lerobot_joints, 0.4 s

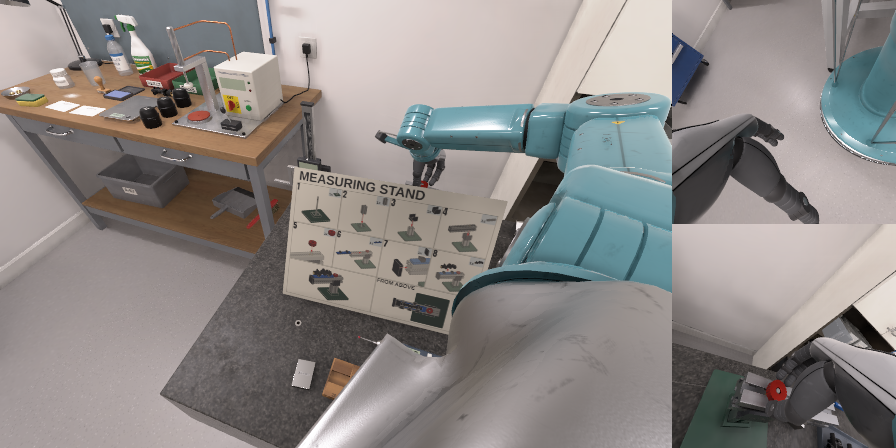R joints 0 86 -15 90 48 -79 106, 336 -672 1007, 0 -1 -100, -9 -100 1, 32, tips 13 22 124, 21 70 125, 4 69 125. L joints -26 29 -32 63 -1 -16 43, 9 325 582, -47 0 -88, -88 0 47, 96, tips 15 12 123, 21 -106 124, 4 -106 125. Torso joints 418. Base. Head -48 45. Camera 89 -61 1477, 47 -53 -71, -74 -67 0
{"right_j1.pos": 0.0, "right_j2.pos": 86.5, "right_j3.pos": -15.3, "right_j4.pos": 90.4, "right_j5.pos": 47.9, "right_j6.pos": -79.1, "right_j7.pos": 106.4, "right_grip.pos": 33, "right_thumb_x.pos": 13.4, "right_thumb_y.pos": 22.4, "right_thumb_z.pos": 124.4, "right_index_x.pos": 21.3, "right_index_y.pos": 69.6, "right_index_z.pos": 125.5, "right_middle_x.pos": 3.8, "right_middle_y.pos": 69.3, "right_middle_z.pos": 124.8, "left_j1.pos": -25.9, "left_j2.pos": 29.2, "left_j3.pos": -32.3, "left_j4.pos": 62.8, "left_j5.pos": -0.9, "left_j6.pos": -16.4, "left_j7.pos": 43.2, "left_grip.pos": 100, "left_thumb_x.pos": 15.2, "left_thumb_y.pos": 12.0, "left_thumb_z.pos": 123.1, "left_index_x.pos": 21.2, "left_index_y.pos": -105.7, "left_index_z.pos": 124.2, "left_middle_x.pos": 4.1, "left_middle_y.pos": -106.2, "left_middle_z.pos": 125.3, "t1.pos": 417.8, "forward.pos": 0.0, "left.pos": 0.0, "turn_left.pos": 0.0, "pan.pos": -48.1, "tilt.pos": 45.0}

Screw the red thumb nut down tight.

{"right_j1.pos": -3.2, "right_j2.pos": 108.8, "right_j3.pos": -40.2, "right_j4.pos": 95.4, "right_j5.pos": 51.2, "right_j6.pos": -29.1, "right_j7.pos": 94.1, "right_grip.pos": 41, "right_thumb_x.pos": 15.0, "right_thumb_y.pos": 19.9, "right_thumb_z.pos": 124.4, "right_index_x.pos": 21.3, "right_index_y.pos": 74.1, "right_index_z.pos": 125.4, "right_middle_x.pos": 3.8, "right_middle_y.pos": 73.6, "right_middle_z.pos": 124.7, "left_j1.pos": -25.9, "left_j2.pos": 29.2, "left_j3.pos": -32.2, "left_j4.pos": 62.9, "left_j5.pos": -0.9, "left_j6.pos": -16.5, "left_j7.pos": 43.2, "left_grip.pos": 100, "left_thumb_x.pos": 15.2, "left_thumb_y.pos": 12.0, "left_thumb_z.pos": 123.1, "left_index_x.pos": 21.2, "left_index_y.pos": -105.7, "left_index_z.pos": 124.2, "left_middle_x.pos": 4.1, "left_middle_y.pos": -106.2, "left_middle_z.pos": 125.3, "t1.pos": 417.7, "forward.pos": 0.0, "left.pos": 0.0, "turn_left.pos": 0.0, "pan.pos": -48.2, "tilt.pos": 45.1}
